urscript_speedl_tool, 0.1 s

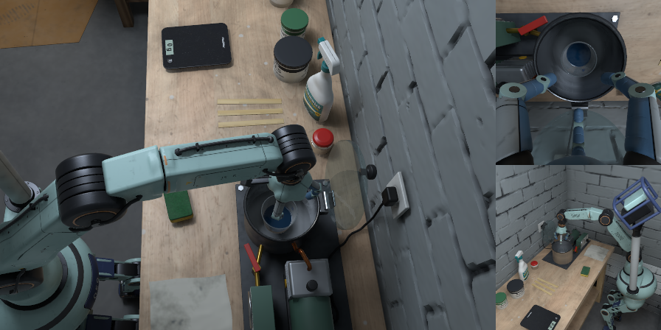R 110 958 345, 8 100 1, 45 -4 89, 77, tips 0 -46 147, 40 23 146, -41 24 147. Camera 1166, 1 91 41, 100 -2 0

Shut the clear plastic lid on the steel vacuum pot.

speedl(in_tool([-0.170, 0.044, -0.218, -0.48, -0.77, -0.04]), a=5)
rq_move(128)
set_thumb([0.000, 0.000, 0.000])
set_index([-0.014, -0.009, 0.000])
set_middle([0.014, -0.015, 0.000])
